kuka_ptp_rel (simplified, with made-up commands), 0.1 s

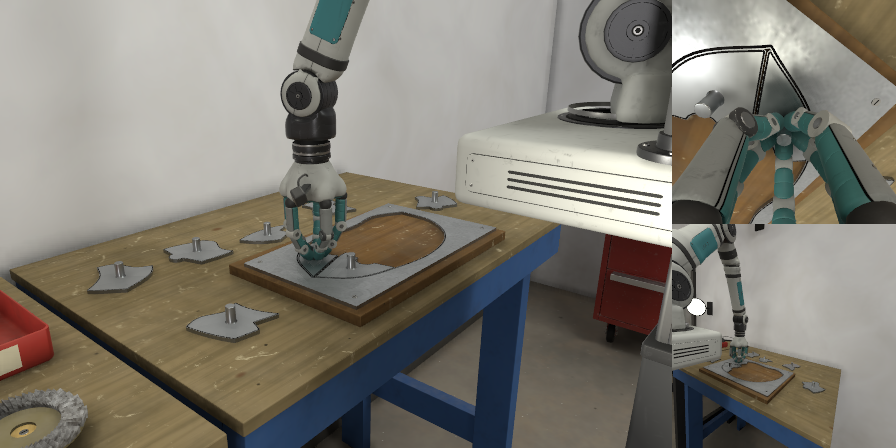R joints -21 34 123 0 24 41, 456 153 41, -1 0 -100, 94 -35 -1, 9, tips 0 -13 147, 12 -4 147, 7 10 147, -7 10 147, -12 -4 147. Torso joints 770. Base. Camera -162 757 380, 65 -69 -32, -73 -68 -1

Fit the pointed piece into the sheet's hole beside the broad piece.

PTP_REL {A1 0.00, A2 -0.12, A3 -0.02, A4 0.00, A5 0.14, A6 0.00}
GRIP(0.0)
SET_thumb({thumb_x 0.0, thumb_y -6.0, thumb_z 3.0})
SET_index({index_x 6.0, index_y -2.0, index_z 4.0})
SET_middle({middle_x 4.0, middle_y 5.0, middle_z 4.0})
SET_ring({ring_x -4.0, ring_y 5.0, ring_z 4.0})
SET_little({little_x -6.0, little_y -2.0, little_z 4.0})
